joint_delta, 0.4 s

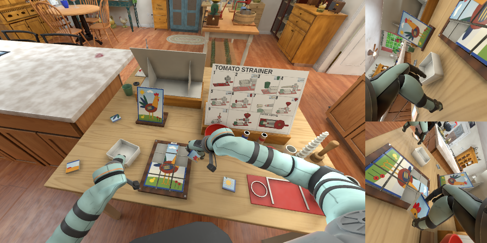R joints 25 48 -41 119 56 -75 33, 416 -157 87, 9 -10 -99, 72 69 0, 32, tips 13 8 105, 13 67 105, 5 38 52. L joints 15 21 -35 117 20 -105 59, 424 160 73, 12 32 -94, -98 16 -7, 46, tips 13 1 104, 13 -80 105, 5 -37 62. Torso joints 313. Base. Camera 103 -20 644, 67 -17 -72, -23 -97 1

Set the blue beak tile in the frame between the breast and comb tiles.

R540299502396360168904485t501511499i501489499m500500500 L521581609432577555472501t500500500i500500500m500500500 B500500500
